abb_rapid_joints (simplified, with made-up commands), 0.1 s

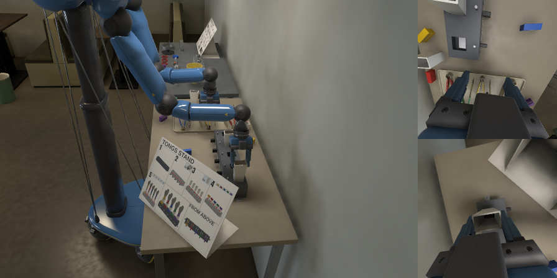R joints 14 23 73 -20 -91 74, 560 -410 167, 0 -34 -94, -100 -1 0, 57. L joints -29 13 91 0 -104 -64, 464 5 177, 0 0 -100, -100 5 0, 79. Torso joints 837. Base. Camera 299 -1364 992, 10 81 -58, 99 -10 4
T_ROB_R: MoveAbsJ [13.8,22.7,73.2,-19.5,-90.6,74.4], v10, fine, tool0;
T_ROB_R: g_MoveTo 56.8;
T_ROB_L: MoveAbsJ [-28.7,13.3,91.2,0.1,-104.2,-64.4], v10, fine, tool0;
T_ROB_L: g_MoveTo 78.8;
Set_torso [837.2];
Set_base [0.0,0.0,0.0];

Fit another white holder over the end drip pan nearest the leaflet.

T_ROB_R: MoveAbsJ [13.8,22.5,71.7,-19.6,-89.0,75.0], v60, fine, tool0;
T_ROB_R: g_MoveTo 47.3;
T_ROB_L: MoveAbsJ [-28.8,13.4,91.1,0.1,-104.2,-64.3], v10, fine, tool0;
Set_base [-0.1,0.1,0.0];
